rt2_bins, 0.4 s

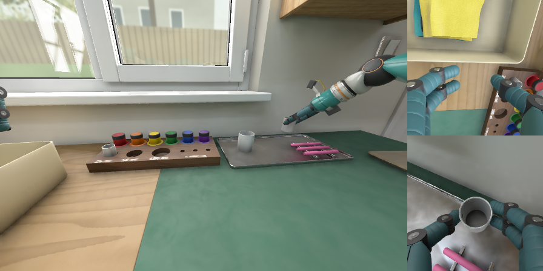R 626 -456 90, 64 30 -71, 42 -91 0, 36, tips 0 -26 146, 12 27 147, -12 27 147. L 446 264 164, 18 -1 -98, 98 0 18, 42, tips 0 30 145, 12 -29 147, -12 -29 147. Base. Head -12 22. Camera 199 -19 233, 91 -19 -37, -21 -98 0

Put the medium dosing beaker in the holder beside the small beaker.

0 125 145 151 128 128 130 213 128 128 128 128 128 128 128 128 128 128 128 128 128 128 128 171 128 128 128 128 128 128 128 128 128 128 128 128 128 128
